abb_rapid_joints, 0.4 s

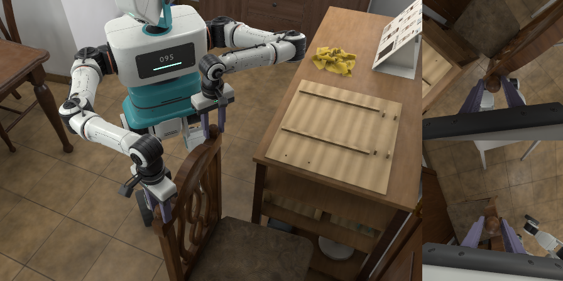R joints 97 17 -82 48 -92 102 99, 610 -179 983, 0 0 -100, -93 -38 0, 45. L joints 103 28 -84 111 105 -97 -88, 375 75 984, 0 0 -100, 13 -99 0, 46. Torso joints 313. Base. Camera 1206 -239 1880, -64 24 -73, 37 93 -3
T_ROB_R: MoveAbsJ [97.2,17.2,-81.6,48.0,-91.7,102.4,98.8], vmax, fine, tool0;
T_ROB_R: g_MoveTo 44.6;
T_ROB_L: MoveAbsJ [102.9,28.1,-84.4,110.7,104.9,-96.6,-88.4], vmax, fine, tool0;
T_ROB_L: g_MoveTo 45.6;
Set_torso [312.8];
Set_base [0.0,0.0,0.0];

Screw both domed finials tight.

T_ROB_R: MoveAbsJ [97.3,17.3,-82.0,48.4,-91.4,102.2,48.2], vmax, fine, tool0;
T_ROB_L: MoveAbsJ [106.3,28.3,-88.2,111.0,106.7,-93.5,-38.5], vmax, fine, tool0;
